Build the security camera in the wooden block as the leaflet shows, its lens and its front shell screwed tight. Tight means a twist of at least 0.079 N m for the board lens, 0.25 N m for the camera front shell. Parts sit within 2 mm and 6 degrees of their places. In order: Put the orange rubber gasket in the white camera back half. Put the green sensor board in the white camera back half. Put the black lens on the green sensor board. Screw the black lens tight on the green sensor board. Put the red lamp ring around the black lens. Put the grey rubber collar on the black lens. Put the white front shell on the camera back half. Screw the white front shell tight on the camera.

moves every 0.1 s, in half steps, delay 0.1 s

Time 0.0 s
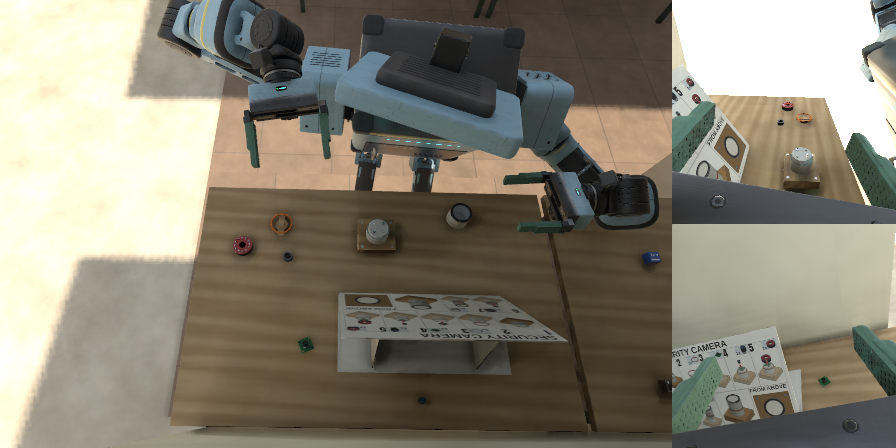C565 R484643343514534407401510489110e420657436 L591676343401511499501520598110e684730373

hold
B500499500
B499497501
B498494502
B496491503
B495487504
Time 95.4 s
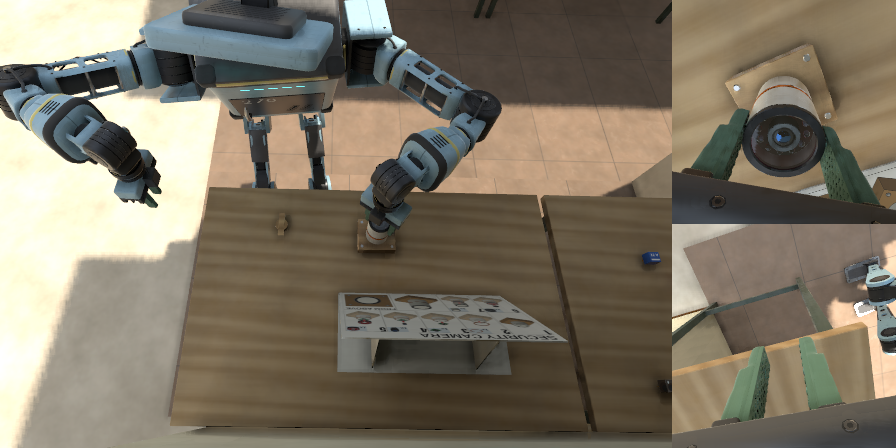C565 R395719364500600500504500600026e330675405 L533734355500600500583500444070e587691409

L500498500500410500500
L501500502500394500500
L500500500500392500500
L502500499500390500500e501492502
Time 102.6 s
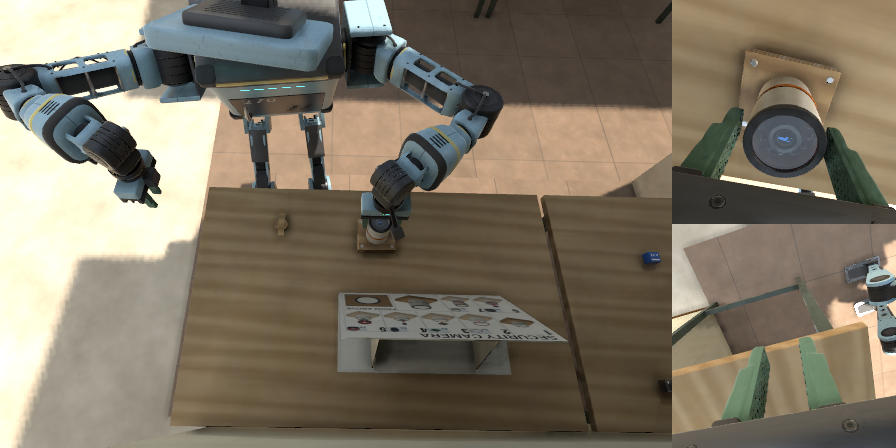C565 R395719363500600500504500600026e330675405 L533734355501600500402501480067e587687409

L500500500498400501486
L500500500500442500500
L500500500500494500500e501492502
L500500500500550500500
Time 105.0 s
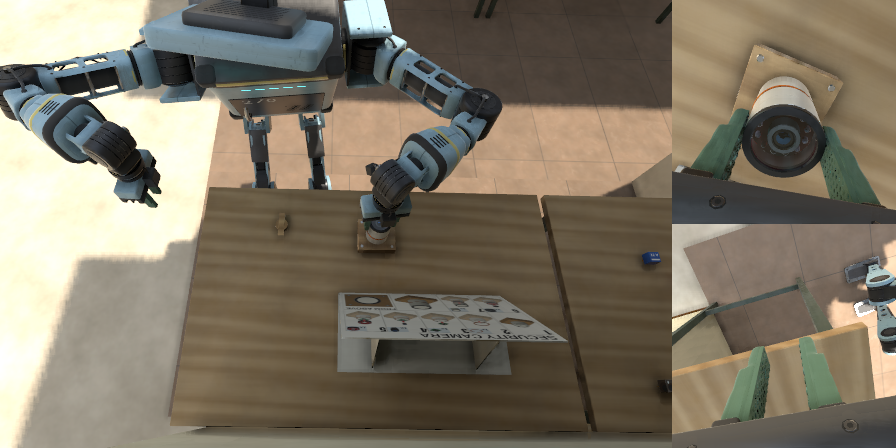C565 R395719364500600500504500600026e330675405 L533734356500600500600500496058e587690409

L501500497499602498500
L501500497499564498500e500498500
hold
L499500498499504498500
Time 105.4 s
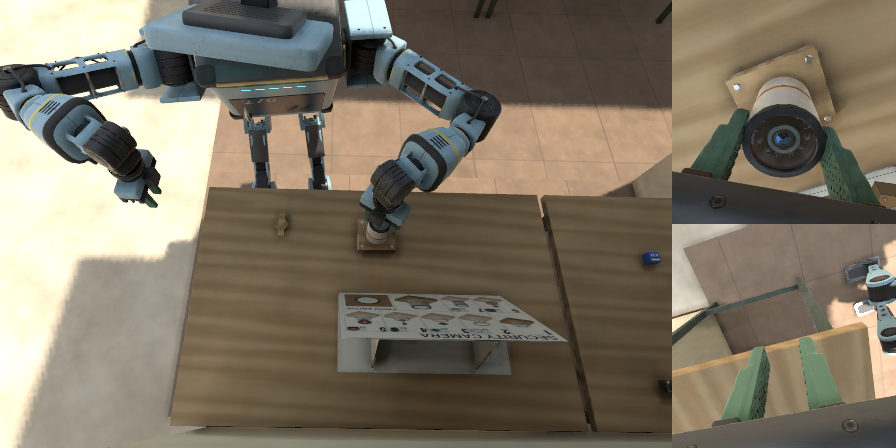C565 R395719364500600500504500600026e330675405 L533734356500600500581500441058e587691409

hold
hold
L499500498499492498514
L499500498499480498508
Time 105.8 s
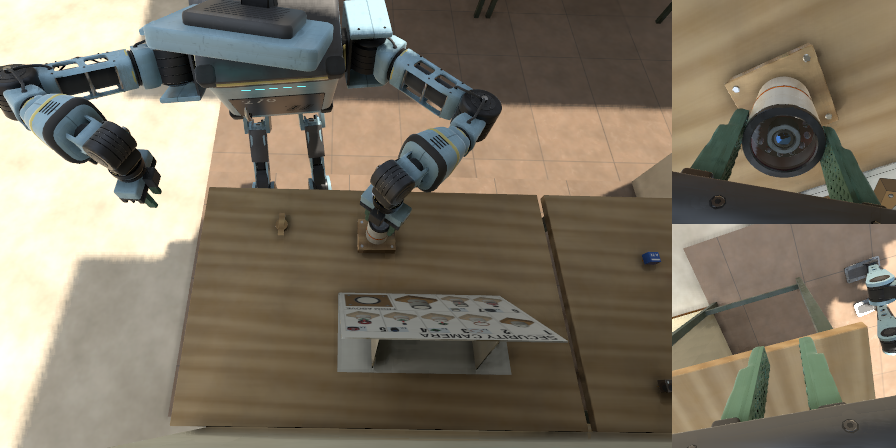C565 R395719364500600500504500600026e330675405 L533734356500600500581500441058e587691409

L499500498499446498500
L500500500500410500500
L503500501498394501500e501494502
L503500501500390500500
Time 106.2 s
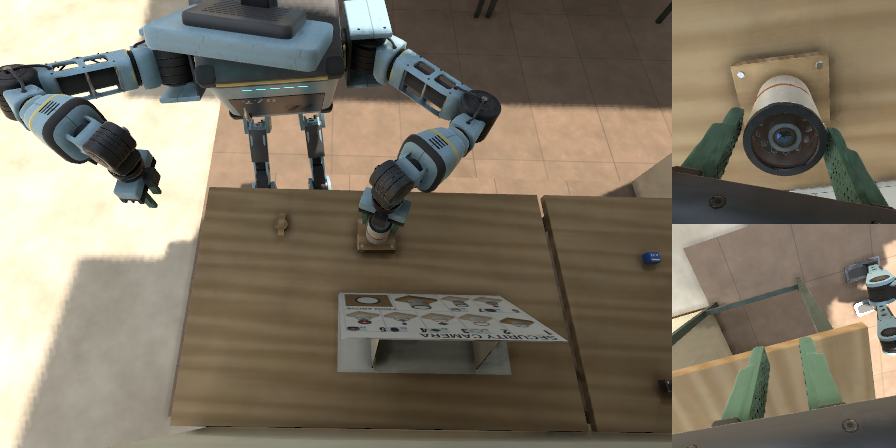C565 R395719363500600500504500600026e330675405 L533734355500600500599500486066e587690409

L500500500500390500500
L497502499500390500500
L500500500498390501500e501494502
L500500500498390501500
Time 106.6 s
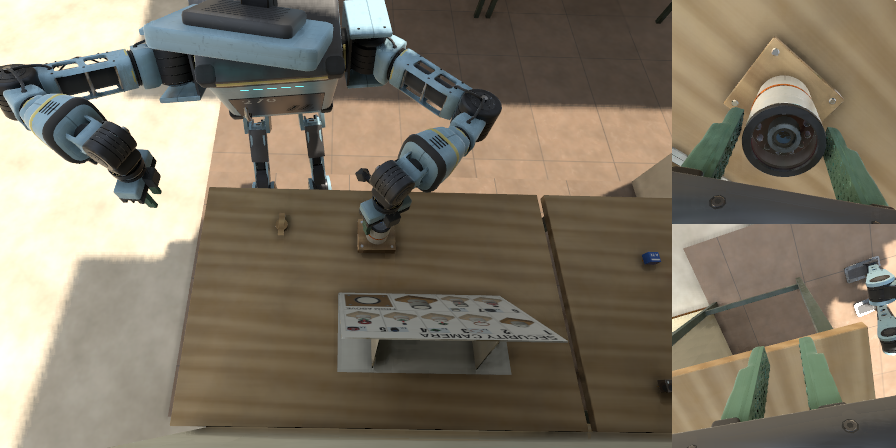C565 R395719363500600500504500600026e330674405 L533734355500600500578500563066e587690409

L500500500500390500500
L500502500500390500500
L500500500500390500500e500494500
L500500500500390500500
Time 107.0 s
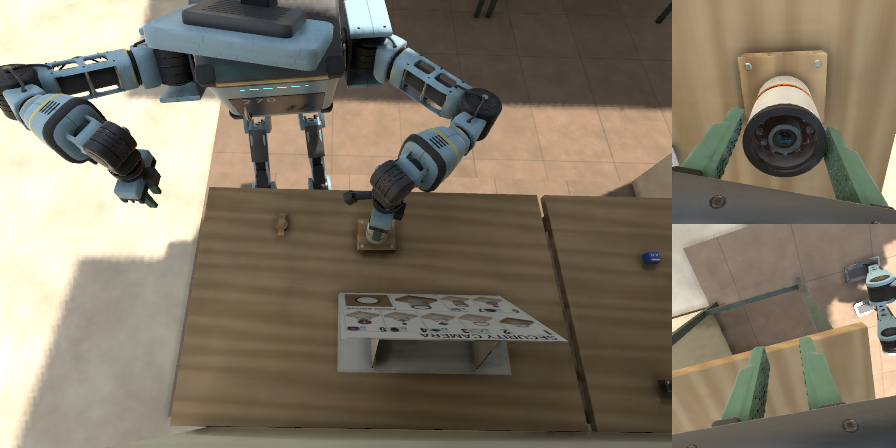C565 R395719363500600500504500600026e330675405 L533734355500600500506500600066e587689409

L500498500500390500500
L500498500498392501500
L500500500497392499500e501492502
L500500500500390500500
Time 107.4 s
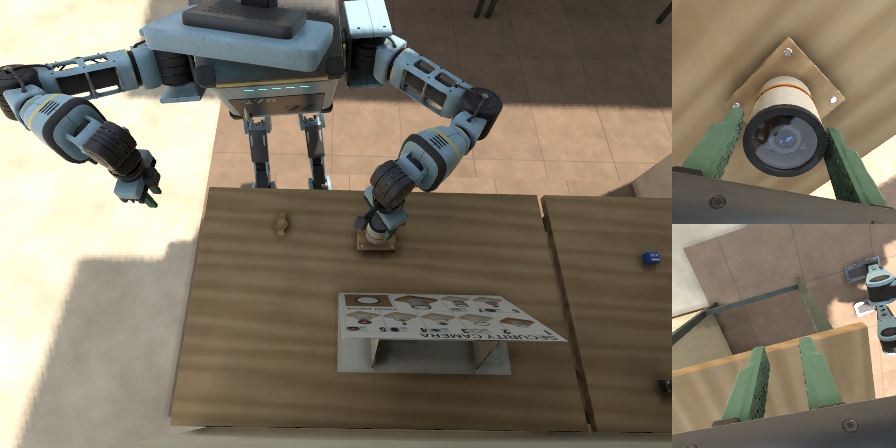C565 R395719363500600500504500600026e330675405 L533734355500600500431500573066e587688410

L498500501500390500500
L500502500500390500500
L500500500500390500500e501492502
L500500500500390500500
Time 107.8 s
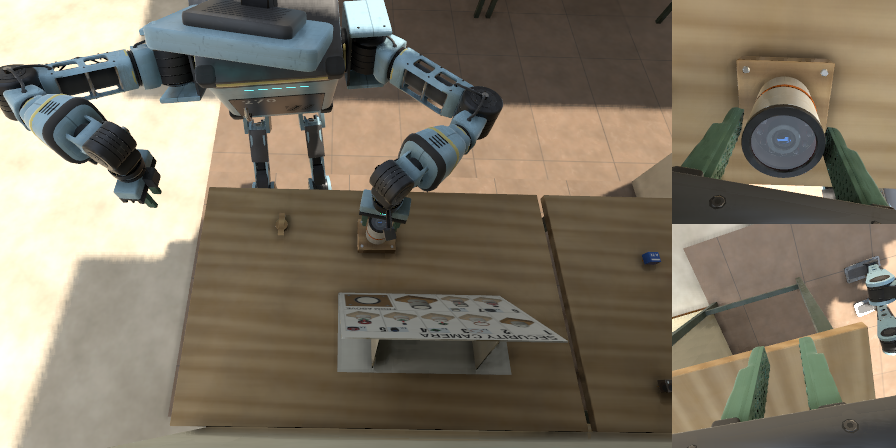C565 R395719363500600500504500600026e330675405 L533734355500600500400500498066e587688410

L500500500500390500500
L500500500500390500500
L500500500499390498500
L500500500499400498486
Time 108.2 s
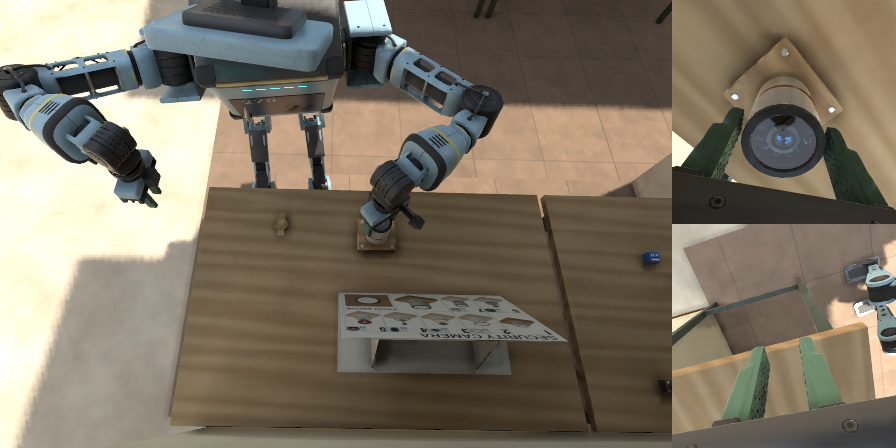C565 R395719363500600500504500600026e330675405 L533734355500600500434500425066e587687410

L500500500500442500500
L500500500500494500500e501494502
L500500500500550500500e501494502
L500500500500590500500
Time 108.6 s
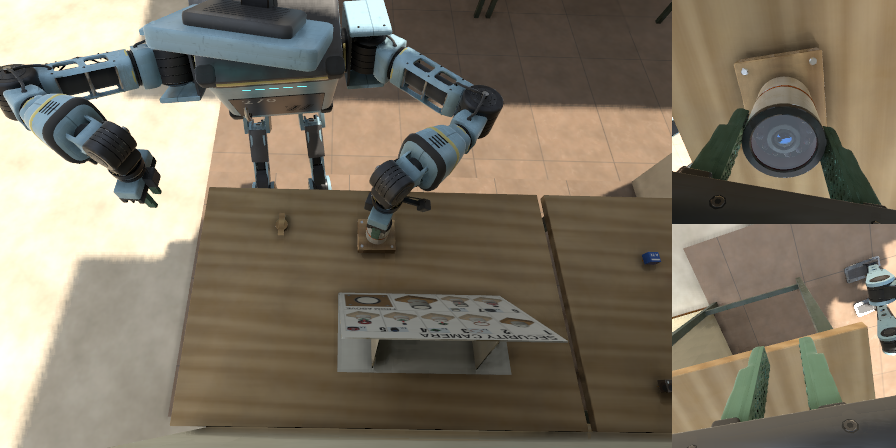C565 R395719364500600500504500600026e330674405 L533734356501600500457501410058e587687410

L500500500500606500493
L500500500500608500504
L500500500500608500500
L500500500502608499500e500498500
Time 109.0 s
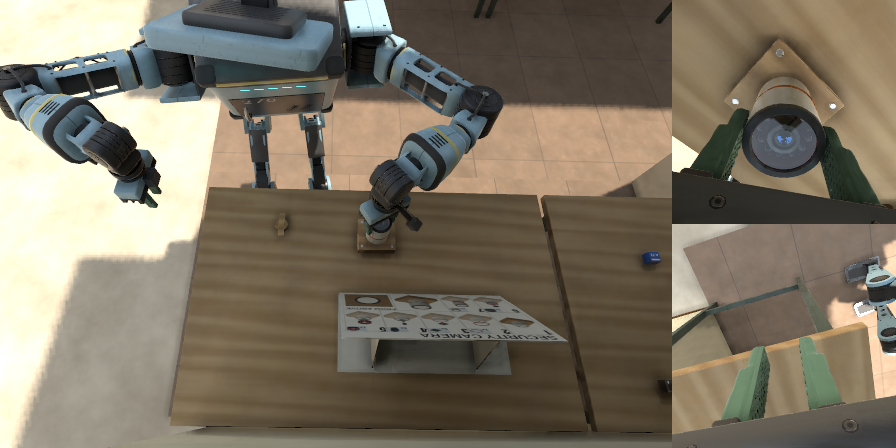C565 R395719364500600500504500600026e330675405 L533734355501600500406500467058e587688410

L500500500502610499500
L500500500502610499500
L500500500502608499500
L500500500502608499500
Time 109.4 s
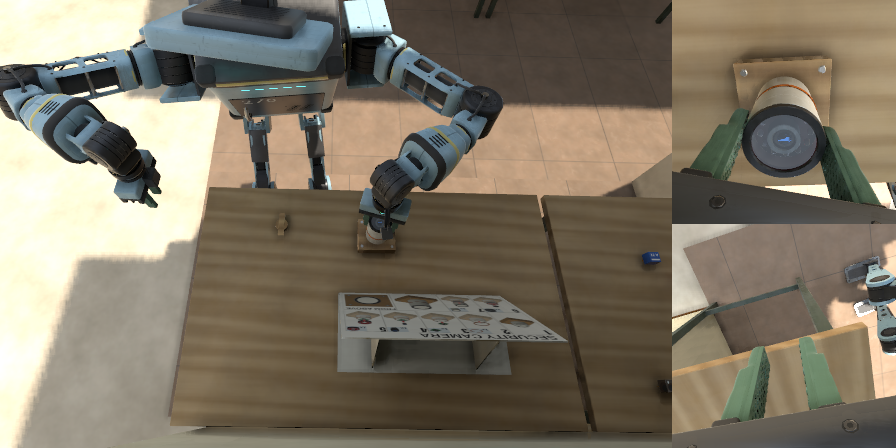C565 R395719363500600500504500600026e330675405 L533734355500600500411500546058e587689410

L500500500502608499500e500498500
L500500500502608499500
L500500500502610499500
L500500500502610499500
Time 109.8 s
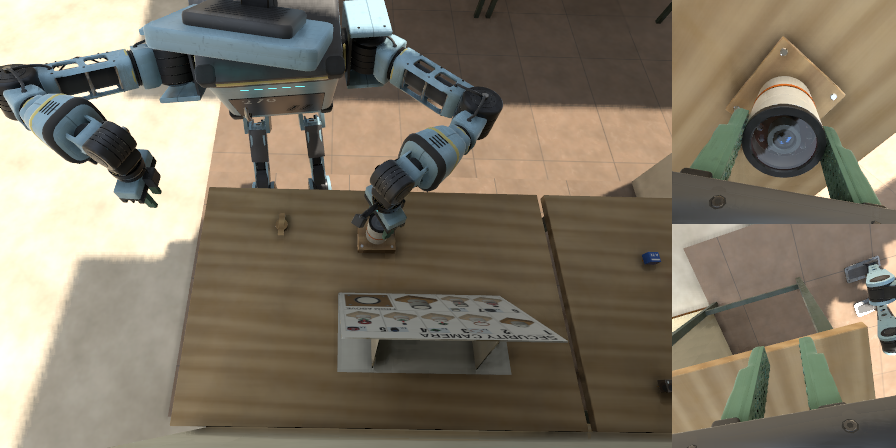C565 R395719364500600500504500600026e330675405 L533734355500600500472500596058e587689410

L500500500502608499500e500498500
L500500500502608499500
L500500500502608499500
L500500500502608499500
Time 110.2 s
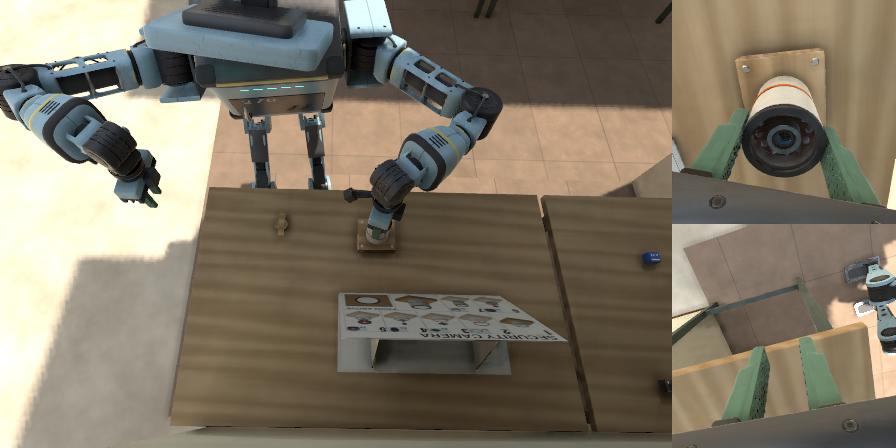C565 R395719364500600500504500600026e330675405 L533734355500600499551500586058e587690410

L500500500502610499500
L500500500502602499500e500496500
L500500500502564499500
hold
